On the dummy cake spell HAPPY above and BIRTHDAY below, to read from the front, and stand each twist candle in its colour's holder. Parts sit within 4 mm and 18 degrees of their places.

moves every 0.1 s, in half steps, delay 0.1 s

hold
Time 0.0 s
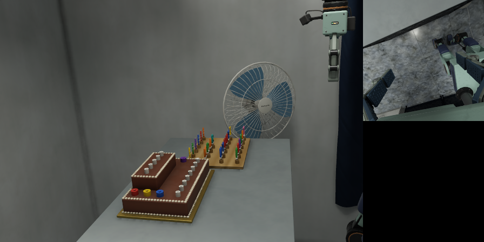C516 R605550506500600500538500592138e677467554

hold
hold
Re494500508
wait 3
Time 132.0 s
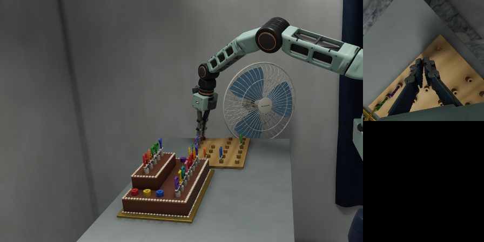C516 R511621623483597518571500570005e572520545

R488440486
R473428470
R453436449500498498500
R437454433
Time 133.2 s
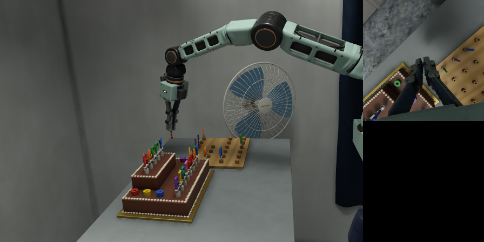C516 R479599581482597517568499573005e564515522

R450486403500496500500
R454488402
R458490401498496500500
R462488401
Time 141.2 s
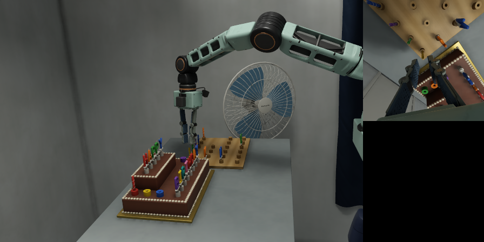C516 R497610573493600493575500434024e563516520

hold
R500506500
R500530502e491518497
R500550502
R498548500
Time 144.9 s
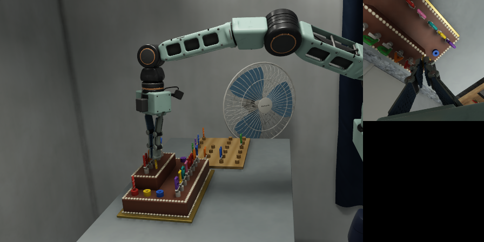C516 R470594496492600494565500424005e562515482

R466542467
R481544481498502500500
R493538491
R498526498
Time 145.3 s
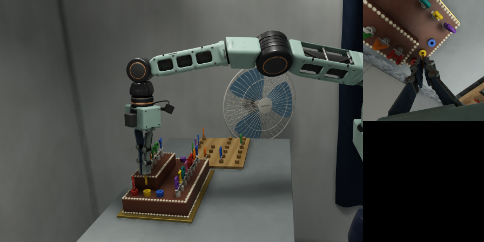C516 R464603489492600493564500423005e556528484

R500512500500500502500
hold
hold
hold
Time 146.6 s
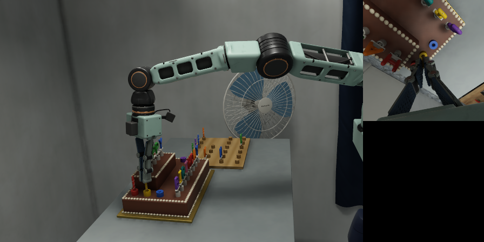C516 R464608489491599494564500423005e556529483

R500514500
R500514500
hold
hold
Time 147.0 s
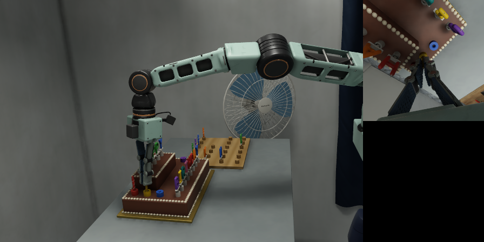C516 R464610489491599494564501423005e556530483

R500500500
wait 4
R500500500500500500512
hold
hold
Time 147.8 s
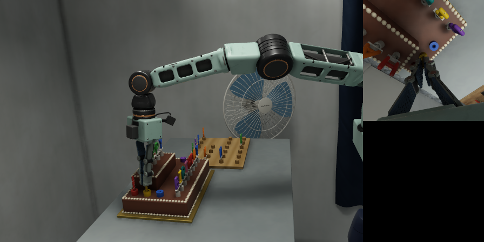C516 R464610489491599494564500423007e556530483

hold
hold
hold
R500490500
R500466500
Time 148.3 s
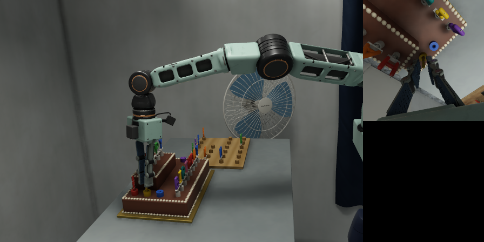C516 R464610489492599494564500423018e556530483

R500436500500500500506
R502410502
R512406514500498498500
R530416536502494498500
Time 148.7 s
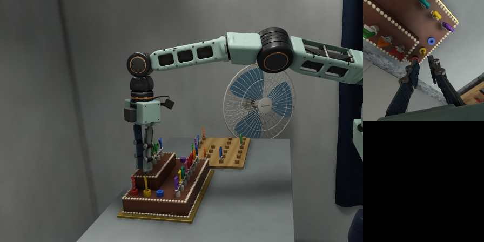C516 R464595489491599494564501423024e557526484

R545442558502490498500
R558472572502488498500
R562496583502488498500
R562512585502486498500
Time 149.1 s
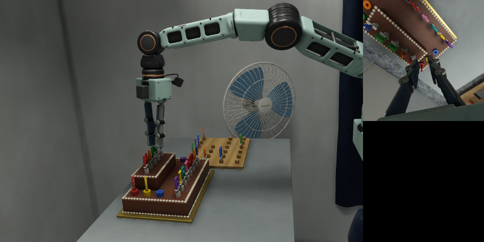C516 R476585505493600494570500429024e565508486

R558518586504486497500e522464511
R552522589504486497500e515476516
R551522591504486497500e510480527
R549522594502486498500e507486533
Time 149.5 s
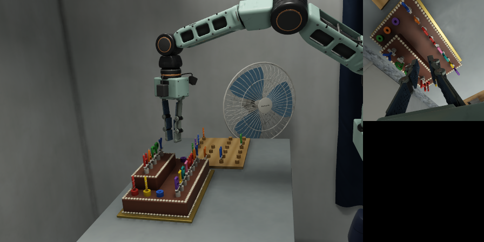C516 R487589522495600495577501436024e568502488

R545520594502486500500
R541522595504486499500
R537522595504486497500
R533520596502488498500
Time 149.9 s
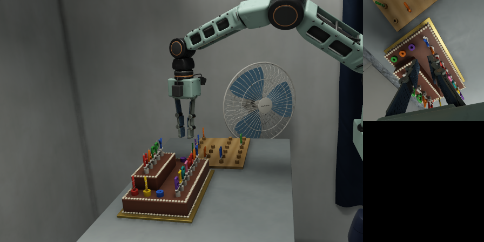C516 R497594542496600496583501444024e570500496

R530520599502488498500
R528522599504486497500
R524522600504486499500
R520520602502486500500
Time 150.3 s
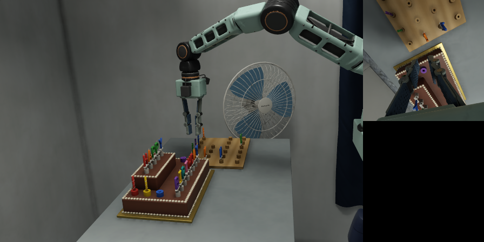C516 R503598564498600497588500453024e568503509

R518520602502486500500
R514522603504486499500
R510522604504486499500
R508520604502488500500
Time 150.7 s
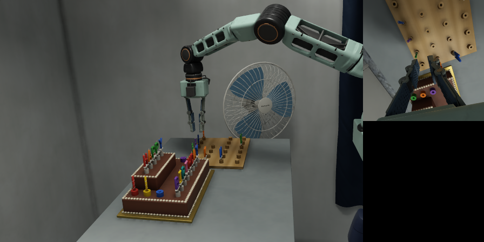C516 R507603586499600499593500463024e567510524

R505522598502488500500
R501522585502490500500
R498522563502492500500
R499522543502494502500
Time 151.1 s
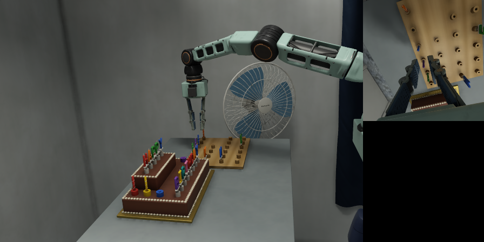C516 R508607606501600499596499471024e568526542

R499518522
R499508508
hold
hold
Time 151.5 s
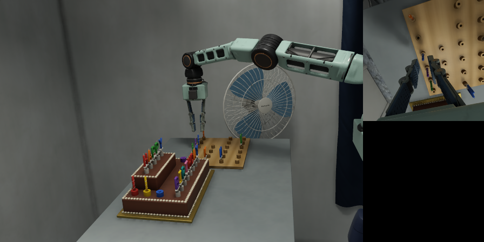C516 R508611611500600500596500473024e569533548

hold
hold
R498526500
R496550501
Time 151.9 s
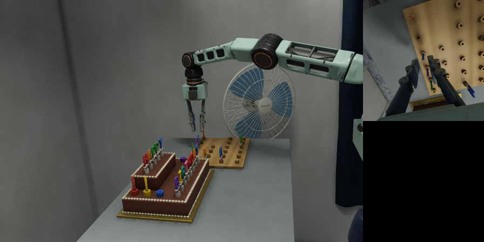C516 R508611611500600500596500473024e569533547

R498552500
R500534500
R500518498
R500510500
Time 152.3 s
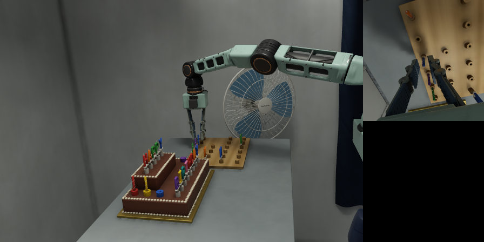C516 R508620610500600500596500473024e568537548

hold
hold
R500500500500500500476
hold
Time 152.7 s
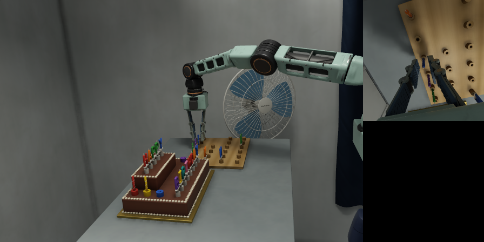C516 R508621610500600500596500473022e568537548

hold
hold
hold
hold
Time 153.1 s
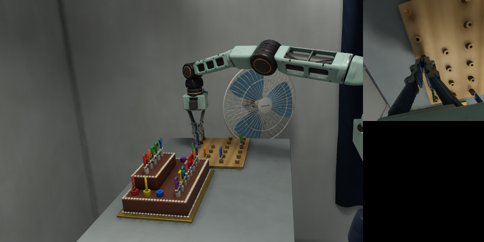C516 R508621610500600500596500473005e568538548

R500496500
R500478500
R500454498
R496430486
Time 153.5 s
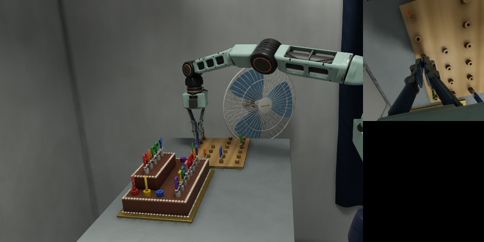C516 R507618610500600500596500473005e568537548

R491418469
R484428438e487438441
R478450414
R472472399
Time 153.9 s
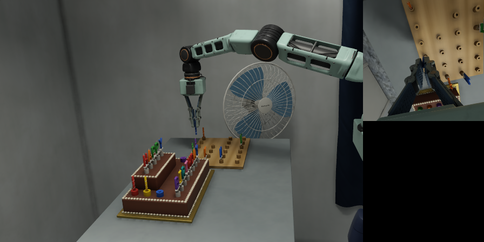C516 R505603601499600500596501473005e567525541

R471488393
R471498395500500498500
R471500393
R471500391
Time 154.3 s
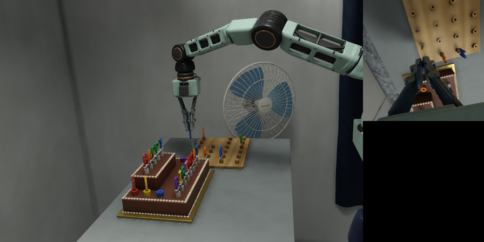C516 R498600575500600500596500473005e564513520

R471500393
R471502393
R469500393
R471500395e496498438
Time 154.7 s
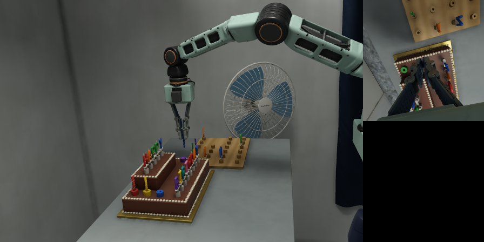C516 R492600555500600501596500473005e564510509

R471500393
R471502391
R471502391
R471502395
